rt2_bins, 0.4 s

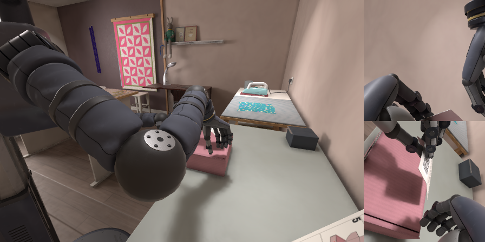R 507 -343 996, -4 -24 -97, 97 20 -9, 50, tips 15 15 124, 21 79 125, 4 79 126, -12 79 121, -28 82 109. L 578 -232 1040, 49 -76 -43, -35 28 -90, 0, tips 15 -41 124, 21 -50 125, 5 -53 124, -13 -46 121, -28 -50 110. Base. Camera 87 -694 1316, 56 74 -37, 79 -61 -1

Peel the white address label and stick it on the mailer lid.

0 128 128 128 128 128 128 123 128 128 128 128 128 128 128 128 128 128 128 128 128 128 128 128 128 128 128 128 128 255 128 128 128 128 128 128 128 128 128 128 129 128 128 128 128 128 128 128
